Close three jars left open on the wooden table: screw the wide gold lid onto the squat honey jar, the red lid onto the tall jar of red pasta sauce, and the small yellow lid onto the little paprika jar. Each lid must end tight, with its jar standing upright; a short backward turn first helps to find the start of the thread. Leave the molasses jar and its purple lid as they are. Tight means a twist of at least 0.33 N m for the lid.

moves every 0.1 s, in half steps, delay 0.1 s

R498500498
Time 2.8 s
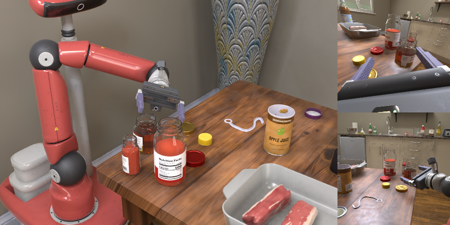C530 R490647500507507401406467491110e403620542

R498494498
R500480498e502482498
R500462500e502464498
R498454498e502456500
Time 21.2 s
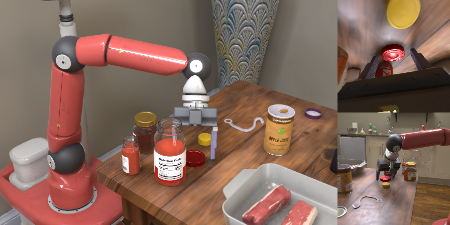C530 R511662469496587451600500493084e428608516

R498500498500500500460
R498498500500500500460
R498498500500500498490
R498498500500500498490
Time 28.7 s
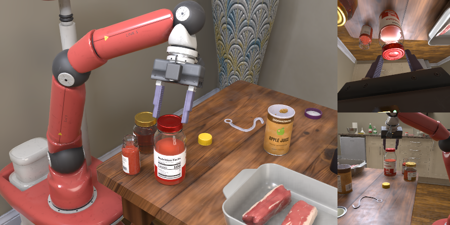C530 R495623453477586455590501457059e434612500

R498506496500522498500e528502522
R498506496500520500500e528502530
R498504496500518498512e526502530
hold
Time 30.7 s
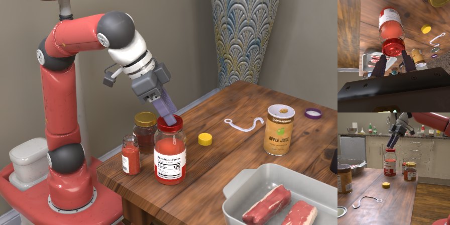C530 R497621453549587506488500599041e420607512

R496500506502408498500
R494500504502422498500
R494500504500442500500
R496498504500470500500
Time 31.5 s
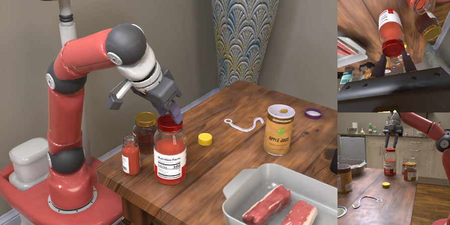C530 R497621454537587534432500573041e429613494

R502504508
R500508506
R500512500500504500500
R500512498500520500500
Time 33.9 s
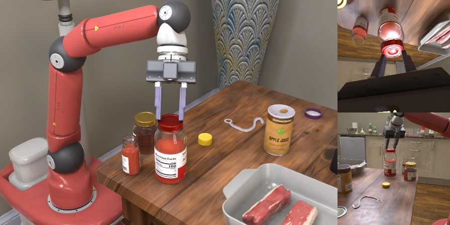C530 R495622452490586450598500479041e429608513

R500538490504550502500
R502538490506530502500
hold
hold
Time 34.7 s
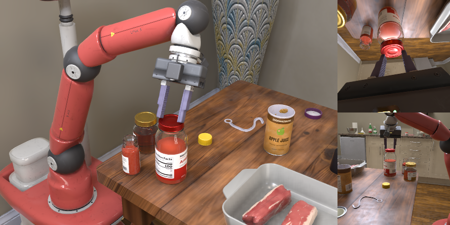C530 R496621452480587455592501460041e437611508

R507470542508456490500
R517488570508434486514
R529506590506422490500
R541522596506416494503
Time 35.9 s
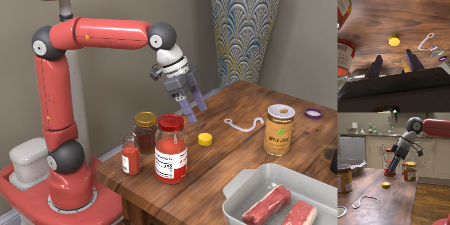C530 R516647493544588484535500594062e409606533

R508526500
R500508498500498498500
hold
hold
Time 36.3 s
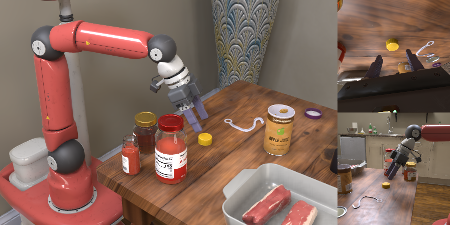C530 R517650493546587485531500595062e409606533

R506520496
R512544494500498500500
R514550494
R512542496
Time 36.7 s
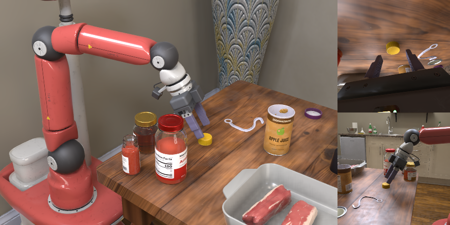C530 R520658492546588485530500595062e411606531

R506528496
R502514498500500500460
R500504498500500500460
R498500500500500500460
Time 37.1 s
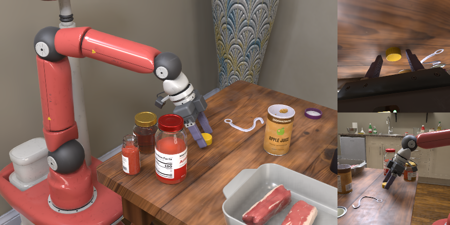C530 R521662491546588485530500595062e412606530

R498498500
hold
hold
R498498500500500500460
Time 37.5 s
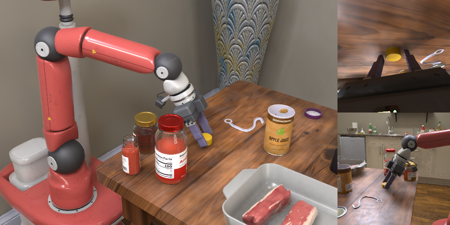C530 R521662492546588485530500595039e412606530

R498498500500500500461
R496496500
R494474500500498500500
R486448500500494500500
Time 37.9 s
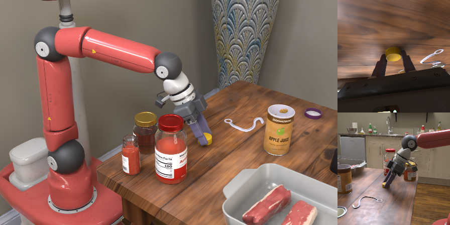C530 R521660492546588486529500596038e412606530

R466424498500486500500
R446408495500476498500
R430404487500470498500
R420412479500468500500
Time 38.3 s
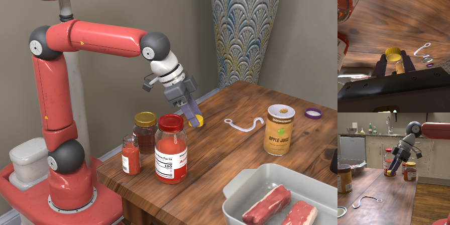C530 R510641490548587493514500599038e406606534

R408434467502468502500e480502514
R399456453502470502500
R403476441500472500500
R411492433500474500500
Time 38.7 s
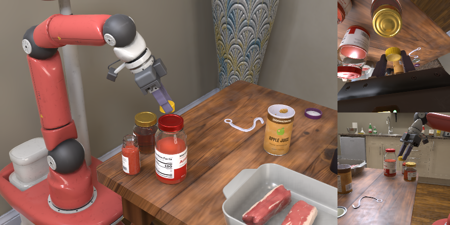C530 R490631481549587504490500600038e402606536

R427504427500478502500
R443510425500480502500
R457510435500482500500
R469508450500488500500
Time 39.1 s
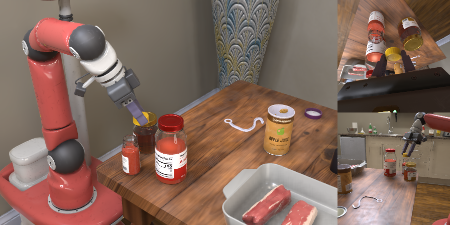C530 R477632466547587512475500597038e406606529

R482504472500494500500
hold
hold
hold
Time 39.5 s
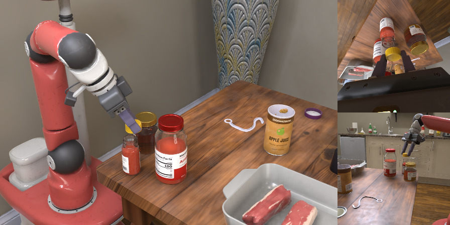C530 R475632462547587514472500596038e407606527

R490506490
R482514482
R486516486498502500500
R496514496
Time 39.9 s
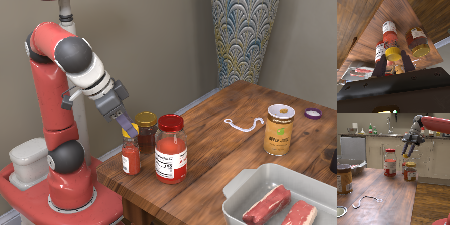C530 R473635460547587513473500596038e407606527

R498512500
R498512500500498500500
R498514500500490500500
R498514500500480500500
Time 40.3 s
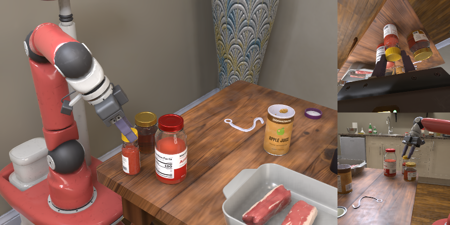C530 R472638460546588514470501595038e407606527

R500512500502472500500
R498508502502466500500
R498506502500466500500
R498502502500470500500
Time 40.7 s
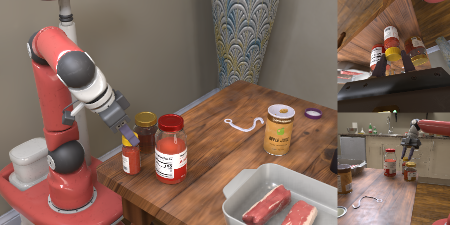C530 R472640460542587525449500586038e411606522

R500502500500480500500
R500502500
hold
hold
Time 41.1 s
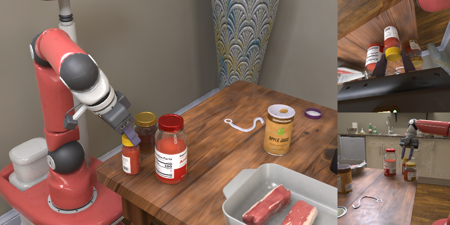C530 R472640460539588528441500581038e413606520

R500502498500518500500
R502504498500538500500
R500506498500556500500
R500508496500566502500
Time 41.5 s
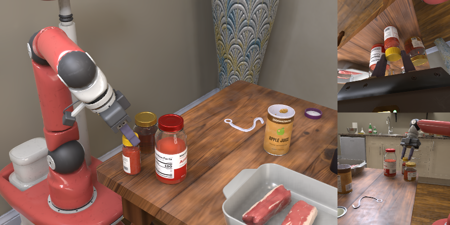C530 R473640460545587518462500593038e408605526

R500508496500572502500
R498508496500572500500
R498508496502572500500
R498508496502572502500
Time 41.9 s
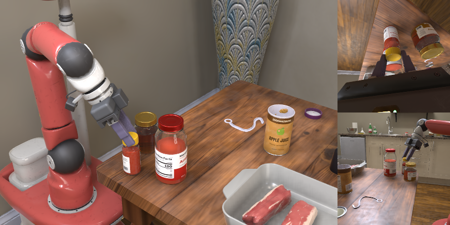C530 R473640459548587493514500599038e401607536

R500508496502572502500
R498508496502572502500
R498508496502572502500e512506538
R498508496500572500500
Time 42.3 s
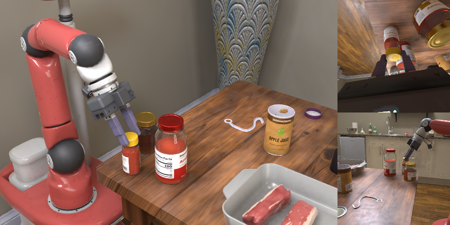C530 R472640459538588470562500578038e400608545

R498508496500572500500
R498508496502572500500
R498508496502574500500
R498508496502574500500
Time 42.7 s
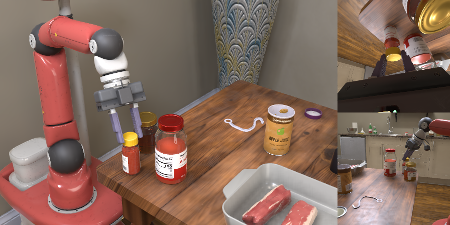C530 R472640458517588455593500536038e406608548

R496508496500572500500
R496508496500570500500
R496506496500560500500
R496502496500546500510
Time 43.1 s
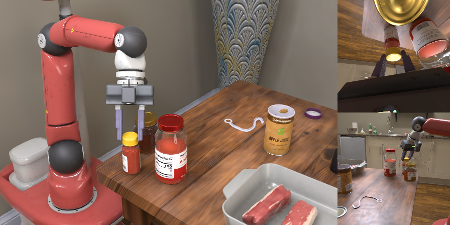C530 R471640459493588452599501487038e412607544

R496502498500526500500
R498500498500506498500
R500480498504480498500
R500462496508456498500
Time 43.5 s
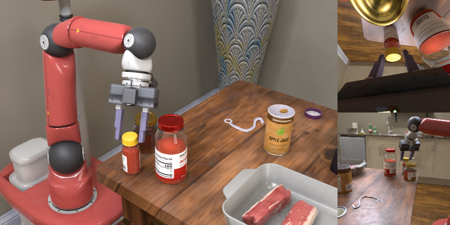C530 R471639458491588454598501483048e413607542

R502472496514436500500
R504490498518422502476
R504500498518414504500
R504502500516412506500
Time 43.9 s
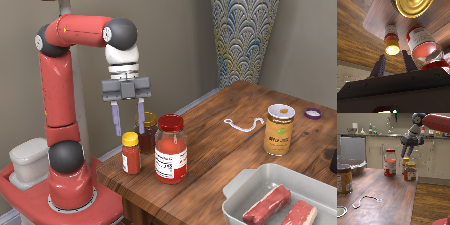C530 R472635458513593466593501537030e410607540

R504502502516412510500
R504502504514412514500
R504502504510414516500
R502502506508414516500
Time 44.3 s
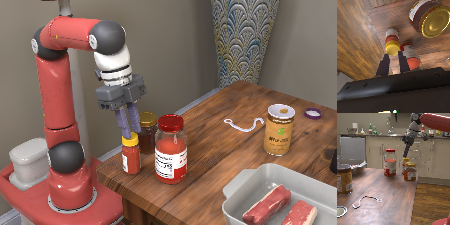C530 R473636458519597488550501586024e411606531

R498502506506412518500
R494502504504412518500
R492502504500414518500
R488502502498416518500
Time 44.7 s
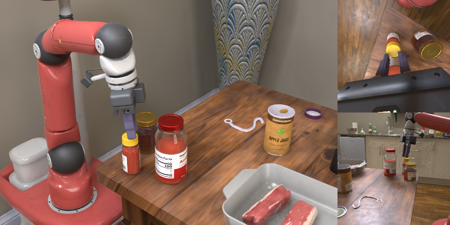C530 R473636460509600500487501599024e415606523

R490500500496428516500
R492500498496444510500
R494500500498468506500
hold
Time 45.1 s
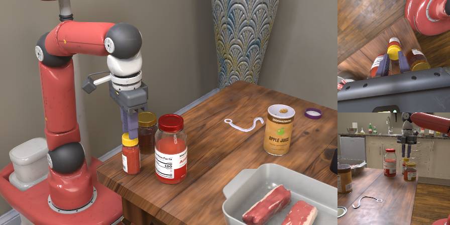C530 R471637459500600500447500585024e416606521

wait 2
R498500500
R496502502498500498500
R496508502500500498500
R498512500500506500500
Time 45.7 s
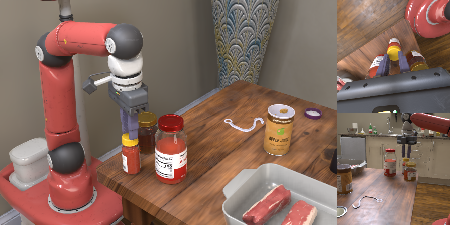C530 R471637460500600499447501585024e416606522

R500510498500526500500
R500510498500552500500
R500510498500576500500
R498510498500594500500
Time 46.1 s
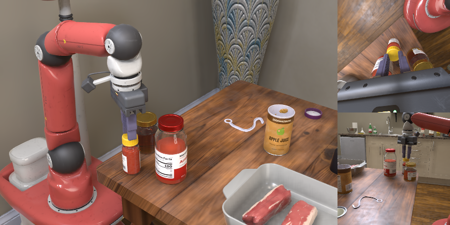C530 R471638460500600499471501596024e416606522

R498512498500602500500
R498514498500604500500
R500518496502604502500
R500526496502604502500
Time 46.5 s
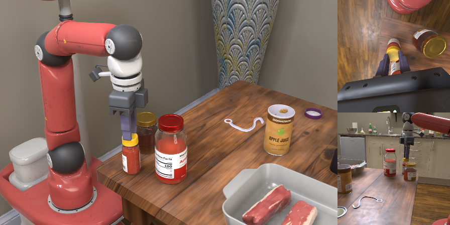C530 R471638460500600499544501590024e416606521

R500532496500602502500
R500538494502600504500
R500540494504588504500
R502540494502576504500
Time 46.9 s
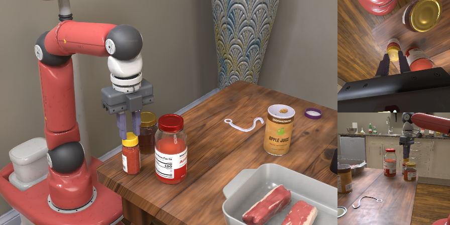C530 R471638460500600500593501536024e416606521

R502542494502568504500
R500542494502566504500
R500540494502566504500
R500540496502566504500
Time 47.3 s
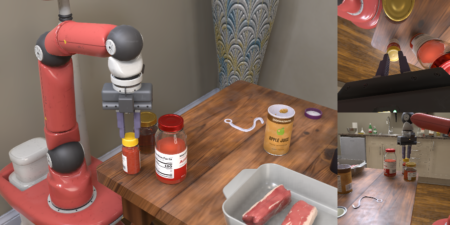C530 R471638460499600500599501486024e416606521

R500540496504566504500
R500540496504568504500
R502540496502568504500
R500540494502568504500
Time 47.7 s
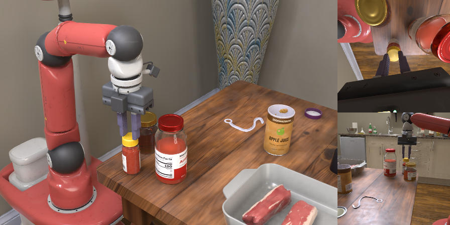C530 R471638460499600500581500442024e416606521

R500540494504566502500
R500540494504562504500
R500540494504540504500
hold
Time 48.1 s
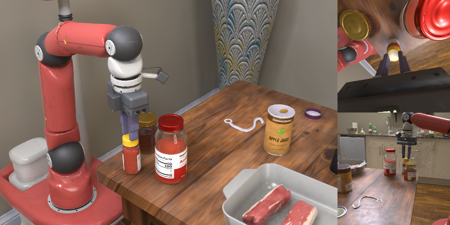C530 R471638460500600500548500413024e417606520

hold
R500518496502504502500
R498496498500502500509
R496476502496496496500
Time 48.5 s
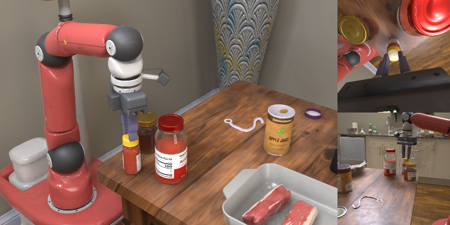C530 R472638460500600501546501411024e416606520

R488458510490484492540
R470450528476464484540e467496574
R453448549464446478540e443502623
R443446563458442481540
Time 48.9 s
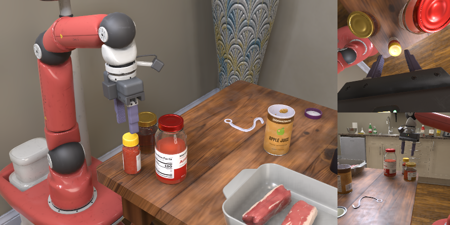C530 R468629464509599489562485423069e409606536

R445448559460446484534
R457460545468458490500
R472476528478474494500
R488490512490488498500
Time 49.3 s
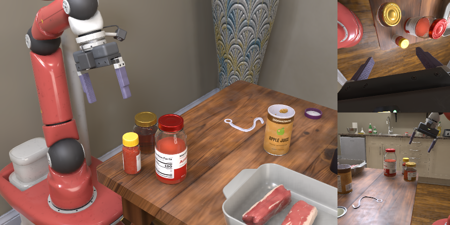C530 R457619475527591469581461457110e397611555

hold
hold
hold
hold
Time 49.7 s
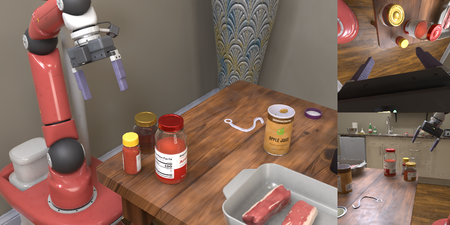C530 R456619476528590467582460460110e397611555

hold
R498502496
R500502496
R500502496
hold
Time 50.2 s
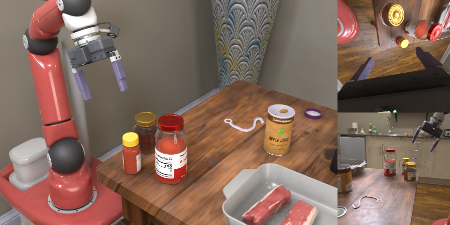C530 R456619476528590468582460460110e397611555

hold
hold
hold
hold
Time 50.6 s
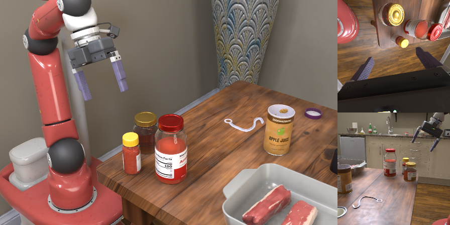C530 R456619476528590468582460460110e397611555

hold
hold
hold
hold
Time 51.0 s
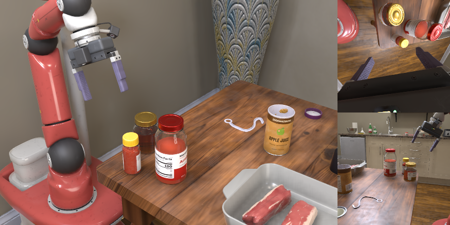C530 R456619476528590468582460460110e397611555

done
